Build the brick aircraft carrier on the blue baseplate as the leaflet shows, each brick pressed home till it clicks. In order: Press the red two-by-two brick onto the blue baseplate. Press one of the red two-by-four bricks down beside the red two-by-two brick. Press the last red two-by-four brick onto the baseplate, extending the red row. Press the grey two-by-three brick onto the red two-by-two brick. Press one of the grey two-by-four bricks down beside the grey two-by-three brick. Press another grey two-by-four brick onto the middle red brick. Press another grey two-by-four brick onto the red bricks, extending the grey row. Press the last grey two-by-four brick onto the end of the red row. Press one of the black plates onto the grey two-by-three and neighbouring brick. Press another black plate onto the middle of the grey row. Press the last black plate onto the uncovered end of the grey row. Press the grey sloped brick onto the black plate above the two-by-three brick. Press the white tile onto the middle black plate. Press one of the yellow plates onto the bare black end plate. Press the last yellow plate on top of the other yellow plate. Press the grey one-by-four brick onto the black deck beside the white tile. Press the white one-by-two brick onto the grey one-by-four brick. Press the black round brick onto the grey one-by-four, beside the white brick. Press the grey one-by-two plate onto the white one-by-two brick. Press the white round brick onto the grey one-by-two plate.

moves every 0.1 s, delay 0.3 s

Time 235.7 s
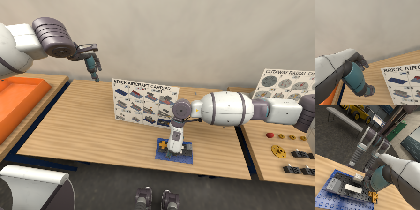C554 R520657290495600497470495405000t522551652i530564652m504576656e631576295 L419595370500600500524500403069t521487653i530397655m506398654e334532272

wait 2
R500498500
R500496500
R500492500m502489495
R500489500
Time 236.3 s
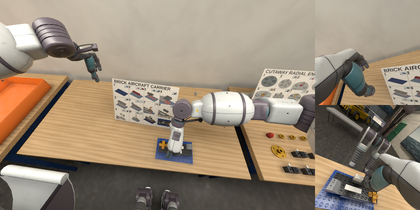C554 R520657290495600497470495405000t522550652i530564652m504575656e631576295 L419595370500600500524500403069t521487653i530397655m506398654e334532272

R501486500
R504484502
R515485508
R526489513e518483488
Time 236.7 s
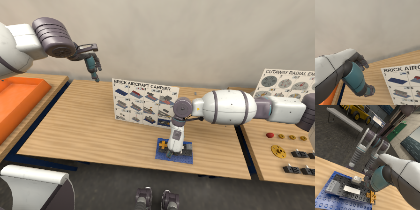C554 R520652290495600497470495405000t522550652i530564652m505576656e632573296 L419595370500600500524500403069t521487653i530397655m506398654e334532272

R537495518
R542501522
R543507522
R543510522t500511496
